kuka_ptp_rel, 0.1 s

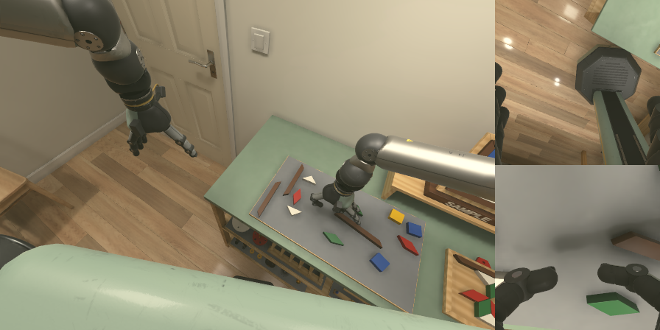R joints 75 44 -101 105 -73 -16 -111, 458 -217 58, 0 0 -100, -16 -99 0, 33, tips 0 -26 129, 23 100 131, 0 24 131, -23 102 129. L joints -31 134 33 128 -61 25 -111, 427 288 321, 0 0 -100, 0 -100 0, 126, tips 0 76 145, 23 -74 147, 0 -74 147, -23 -74 147. Torso joints 866. Base. Camera 127 13 732, 57 10 -82, 17 -99 0

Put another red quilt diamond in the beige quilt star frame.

R: PTP_REL {A1 0.62, A2 -3.89, A3 -0.36, A4 -2.88, A5 -0.23, A6 0.96, A7 -1.61}
R: GRIP(33.1)
